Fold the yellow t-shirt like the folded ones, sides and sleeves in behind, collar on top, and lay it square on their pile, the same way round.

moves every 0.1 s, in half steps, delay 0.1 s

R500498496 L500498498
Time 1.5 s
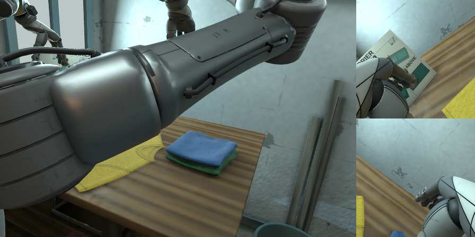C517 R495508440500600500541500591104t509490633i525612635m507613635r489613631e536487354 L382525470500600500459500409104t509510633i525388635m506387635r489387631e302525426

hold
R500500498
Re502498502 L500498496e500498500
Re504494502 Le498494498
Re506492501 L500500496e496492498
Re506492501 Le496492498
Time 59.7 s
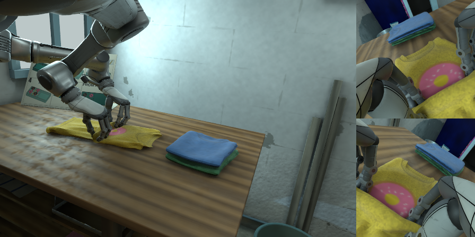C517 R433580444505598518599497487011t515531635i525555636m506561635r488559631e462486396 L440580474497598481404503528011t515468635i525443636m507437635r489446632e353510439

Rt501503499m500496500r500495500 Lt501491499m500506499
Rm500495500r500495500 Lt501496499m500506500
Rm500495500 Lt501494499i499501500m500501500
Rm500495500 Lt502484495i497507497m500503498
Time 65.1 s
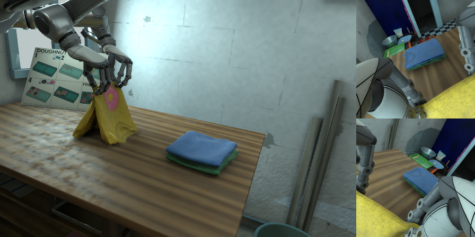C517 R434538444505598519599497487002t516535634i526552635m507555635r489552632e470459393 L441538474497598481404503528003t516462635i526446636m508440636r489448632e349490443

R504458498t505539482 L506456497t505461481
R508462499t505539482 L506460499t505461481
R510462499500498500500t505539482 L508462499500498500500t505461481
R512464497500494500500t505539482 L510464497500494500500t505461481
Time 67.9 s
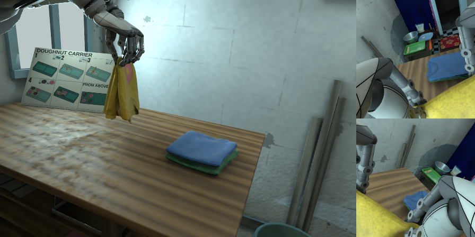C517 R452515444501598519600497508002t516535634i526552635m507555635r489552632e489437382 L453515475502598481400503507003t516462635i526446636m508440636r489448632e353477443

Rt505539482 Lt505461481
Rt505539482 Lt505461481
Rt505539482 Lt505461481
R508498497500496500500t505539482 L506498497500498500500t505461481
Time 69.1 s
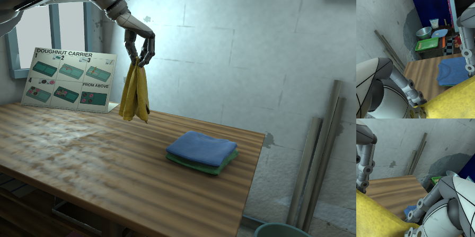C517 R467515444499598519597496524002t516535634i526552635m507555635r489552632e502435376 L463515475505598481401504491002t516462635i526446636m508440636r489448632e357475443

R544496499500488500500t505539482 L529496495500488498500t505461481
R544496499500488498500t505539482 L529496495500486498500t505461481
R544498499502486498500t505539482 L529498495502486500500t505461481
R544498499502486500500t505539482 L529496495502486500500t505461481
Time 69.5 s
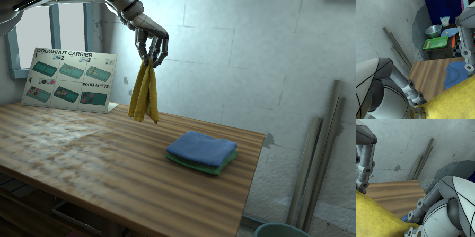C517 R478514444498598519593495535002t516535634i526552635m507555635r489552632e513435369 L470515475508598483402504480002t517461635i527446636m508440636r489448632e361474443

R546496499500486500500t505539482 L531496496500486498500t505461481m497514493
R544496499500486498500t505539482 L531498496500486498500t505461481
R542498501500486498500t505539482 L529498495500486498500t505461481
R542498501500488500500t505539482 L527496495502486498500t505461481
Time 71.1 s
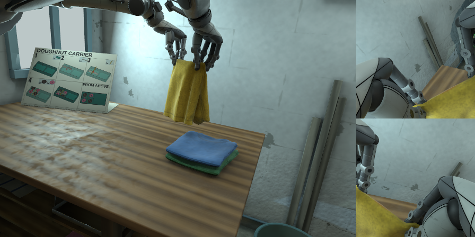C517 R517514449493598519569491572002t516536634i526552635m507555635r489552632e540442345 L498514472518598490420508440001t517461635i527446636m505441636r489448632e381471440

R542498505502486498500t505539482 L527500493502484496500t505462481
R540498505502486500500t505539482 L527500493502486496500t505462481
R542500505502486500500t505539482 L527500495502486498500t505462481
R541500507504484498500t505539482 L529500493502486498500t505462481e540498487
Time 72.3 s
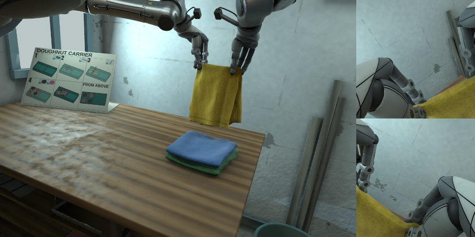C517 R545516454490597520542486589002t516536634i526552635m507555635r489552632e549455336 L519516470522597501444514419000t517460635i527446636m505442636r489448632e403472432

R535510508504490498500t505539482 L529510495504488498500t505462481
R529510508504490498500t505539482 L525508497504490498500t505462481
R522506505502492498500t505539482 L516506498502492498500t505462481
R508502501t505539482 L506502497t505462481
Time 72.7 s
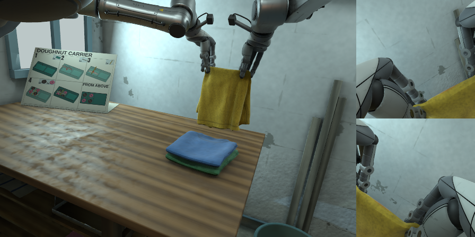C517 R553519456489597521535484592002t516536634i526552635m507555635r489552632e551462335 L525518470523597505450516415000t517460635i527446636m505442636r489448632e411475427

Rt505539482 Lt505462481
R494496497502500500500t505539482 L494496497502500498500t505462481
R496496498t505539482 Lt505462481
Rt505539482 Lt505462481
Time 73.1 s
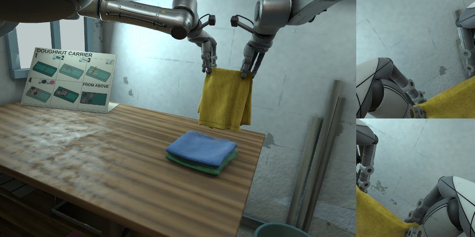C517 R554519456489597522535483592002t516536634i526552635m507555635r489552632e552464335 L526518470524597506452517414000t517460635i527446636m505442636r489448632e412476426

R498498500t505539482 Lt505462481
Rt505539482 Lt505462481
Rt505539482 L494498499t505462481
Rt505539482 L492498499t505462481
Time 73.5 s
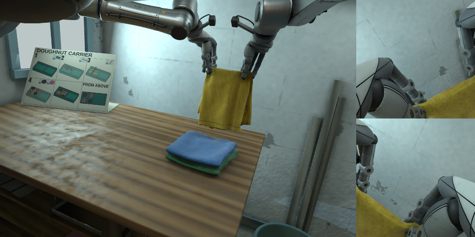C517 R554519456489597522535483592002t516536634i526552635m507555635r489552632e552464335 L526519470524597506451517414000t517460635i527446636m505442636r489448632e412476426

Rt505539482 Lt505462481
Rt505539482 Lt505462481
Rt505539482 Lt505462481
Rt505539482 Lt505462481
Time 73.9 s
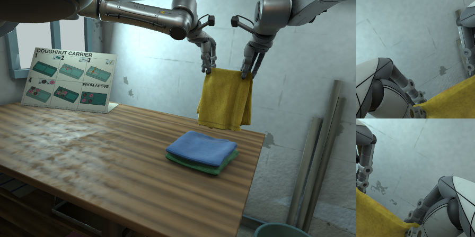C517 R554519456489597522535483592002t516536634i526552635m507555635r489552632e552464335 L526519470524597506451517414000t517460635i527446636m505442636r489448632e412476426

Rt505539482 Lt505462481
Rt505539482 Lt505462481
Rt505539482 Lt505462481
Rt505539482 Lt505462481
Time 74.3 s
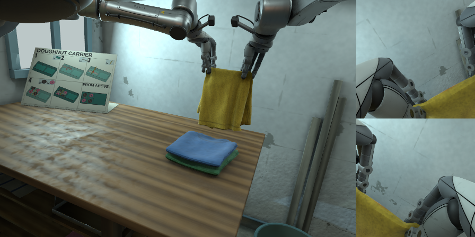C517 R554519456489597522535483592002t516536634i526552635m507555635r489552632e552464335 L526519470524597506451517414000t517460635i527446636m505442636r489448632e412476426

R496504498t505539482 L496504498t505462481
R496516498t505539482 L496514498t505462481
R496526498t505539482 L496526498t505462481
R498532498502500498500t505539482 L496532498502500498500t505462481e506516497
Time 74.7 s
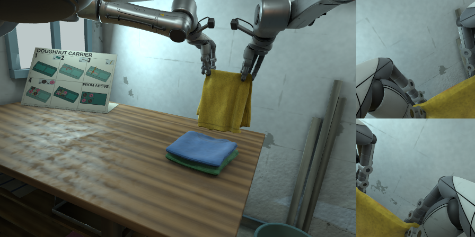C517 R554521456489597522535483592002t516536634i526552635m507555635r489552632e552465336 L526521470524597506451517414000t517460635i527446636m505442636r489448632e412477426

R497526494t505539482e500508502 L495526495t505462481e504516500
R491516487504500498500t505539482e502502498 L491514489502500498500t505462481
R485506476t505539482 L485508476504500498500t505462481
R480504463504500498500t505539482 L480506465504500498500t505462481
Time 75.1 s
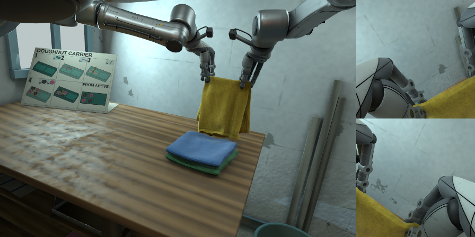C517 R553527454490596524535481592002t516536634i526552635m507555635r489552632e553465333 L525527467525597508452520415000t517460635i527446636m505442636r489448632e410480428

R479502459t505539482 L478504461502500498500t505462481
R478504461502498498500t505539482 L479506459502500498500t505462481
R478504463502498498500t505539482 L478506463502500498500t505462482
R480506463502500498500t505539482 L480508465502500498500t505462482e487502507
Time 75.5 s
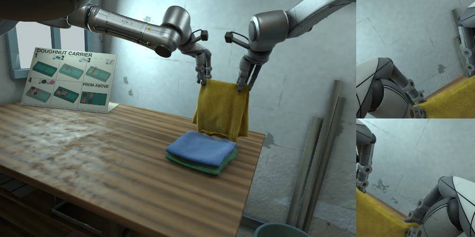C517 R550528447491596527534478591002t516536634i526552635m507555636r489552632e554462327 L521528460526596511452522415000t517460634i527446636m505442636r489448632e405481431

R480508465502500498500t505539482 L482508468502500498500t505462482
R480510467502500498500t505539482 L482508466502500498500t505462481
R482510468502500498500t505539482e502492486 L482512468502500500500t505462481
R482514468t505539482 L483516470502500500500t505462481
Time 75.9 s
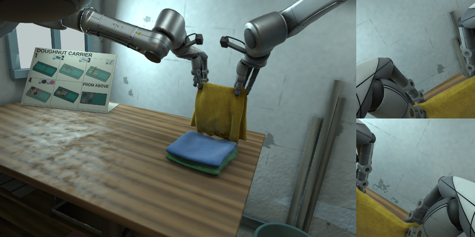C517 R546531439493595530534474590002t516536634i526552635m507555636r489552632e555459320 L517531452527595513452525416000t517460635i527445636m505442636r489448632e401483433

R481516470502498498500t505538482 L483516470502500498500t505462481
R481518470t505538482 L483518470502500498500t505462481
R481520472t505538482 L485520472502500500500t505462481
R483522472500500498500t505539482 L485522474502500500500t505462481
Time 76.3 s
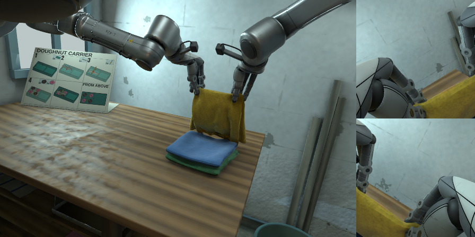C517 R543535433493595531533473590002t516536634i526552635m507555636r489552632e556460317 L515535447528595515453527416000t517460635i527445636m505442636r489448632e400485434

R487520476502500498500t505539482 L487518476t505462481
R488514482t505538482 L488514482502500498500t505462481
R491508489t505538482 L493508489t505462481e502504498
Rt505538482 L497502496t505462481
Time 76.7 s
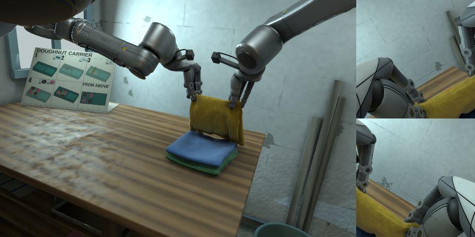C517 R541539429494595532533472590002t516536634i526552635m507555636r489552632e557463313 L512539442529594516453529417000t517460635i527445636m505442636r489448632e399489434

Rt505539482 Lt505462481
Rt505539482 Lt505462481
Rt505538482 Lt505462481
Rt505538482 Lt505462481
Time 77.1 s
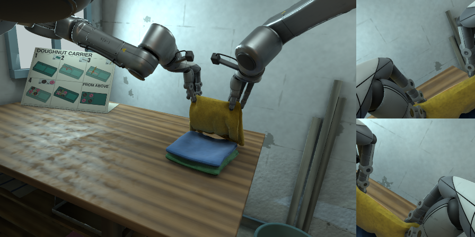C517 R541539429494595532533472590002t516536634i526552635m507555636r489552632e557462313 L513539442529594516453529417000t517460635i527445636m505442636r489448632e399488434

Rt505538482 Lt505462481
R494498499t505539482 Lt505462481
Rt505539482 Lt505462481
Rt505538482 Lt505462481
Rt505538482 Lt505462481
Rt505538482 Lt505462481
Rt505539482 Lt505462481
R496498498t505539482 L496498498t505462481
R495502493t505538482 L495504495t505462481
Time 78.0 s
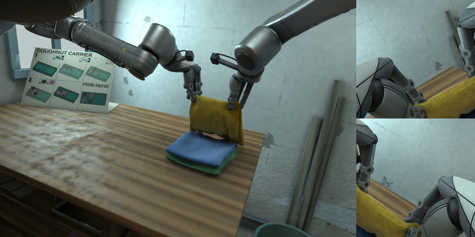C517 R540539429494595532533472590002t516536634i526552635m507555636r489552632e557463314 L513539442529594516453529417000t517460635i527445636m505442636r489448632e399488434

R491508489t505538482 L491508489t505462481
R488514484t505538482 L490514483t505462481
R488518480t505539482 L488518480t505462481
R488520478t505539482 L488522480t505462481
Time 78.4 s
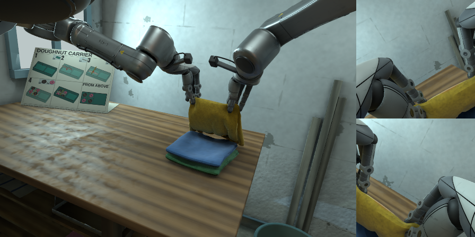C517 R539541427494595532533472590002t516536634i526552635m507555636r489552632e558464312 L512541440529594516453529417000t517460635i527445636m505442636r489448632e398490434

R486520478t505538482 L488522478t505462481
R486520478t505538482 L486520478t505462481
R486520478t505538482 L486520478t505462481e500512498
R486520478t505539482 L486522478t505462481
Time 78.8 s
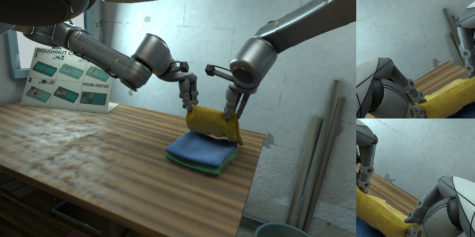C517 R537547422494595532533472590002t516536634i526552635m507555636r489552632e559467309 L509547435529594516453529417000t517460635i527445636m505442636r489448632e398495434

R488522478t505539482 L488520478t505462481
R486520478t505538482 L488520478t505462481
R486520478t505538482 L488520478t505462481
R486520478t505538482 L488520478498500502500t505462481
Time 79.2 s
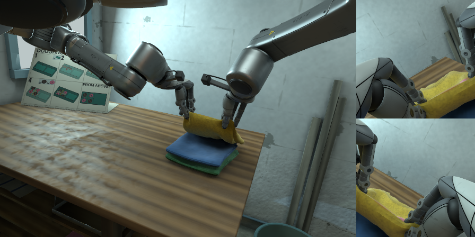C517 R535552417494595532533472590002t516536634i526552635m507555636r489552632e559471307 L507552431529594516453529417000t517460635i527445636m505442636r489448632e397498433

R488520478t505539482 L488520478t505462481
R488520478t505539482 L486520478t505462481e500510498
R488520478498500500500t505539482 L486520478t505462481
R486520478t505538482 L488520480498500500500t505462481
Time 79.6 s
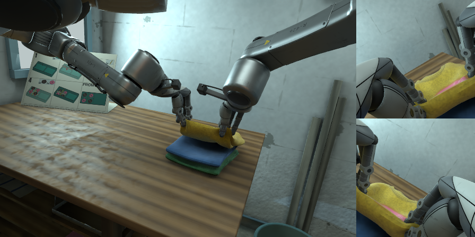C517 R533556413494595532533472590002t516536634i526552635m507555636r489552632e560473305 L505556427528595515453528416000t517460635i527445636m505442636r489448632e398501433

R488520480t505538482 L488520480t505462481
R490516485t505538482 L490516485t505462481
R491510489t505539482 L493510489t505462481
R495504493t505539482 L495504493t505462481
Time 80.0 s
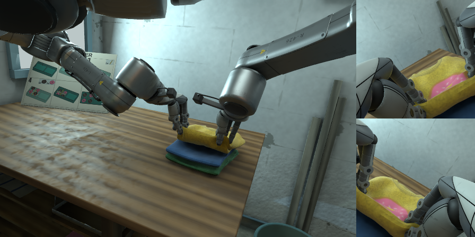C517 R531561409494595531533473590002t516536634i526552635m507555636r489552632e560476303 L503561422528595515453527416000t517460635i527445636m505442636r489448632e397505432

R496500498500500502500t505539482 Lt505462481
Rt505538482 Lt505462481
Rt505538482 Lt505462481
R496498498t505539482 Lt505462481
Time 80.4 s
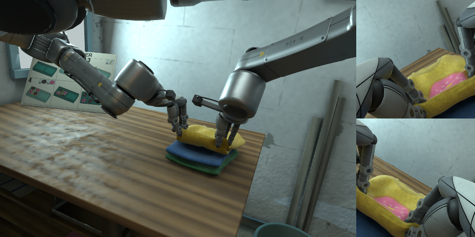C517 R530562409493595531534473590002t516536634i526552635m507555636r489552632e560476303 L503562422528595515453527416000t517460635i527445636m505442636r489448632e397505432

R495500495t505539482 L497500496t505462481
R493504491t505539482 L493504491t505462481
R491508487t505538482e500502504 L491510487t505462481
R492512485t505538482 L491512487t505462481
